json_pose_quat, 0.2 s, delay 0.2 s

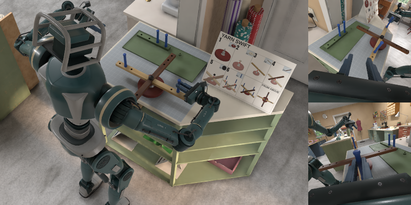R 479 -208 147, -1 100 -8, 100 1 0, 13. L 445 321 225, 41 -72 -56, -87 -50 -1, 38. Base. Camera -477 -877 1598, 44 39 -81, 67 -74 1
{"right": {"position": [0.479, -0.208, 0.147], "rotation": [0.481, -0.517, -0.523, -0.479], "gripper": 0.013}, "left": {"position": [0.445, 0.321, 0.225], "rotation": [0.232, 0.764, -0.445, 0.406], "gripper": 0.038}, "base": [0.000, 0.000, 0.000]}

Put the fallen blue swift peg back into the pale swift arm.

{"right": {"position": [0.479, -0.209, 0.145], "rotation": [0.480, -0.517, -0.523, -0.478], "gripper": 0.012}}
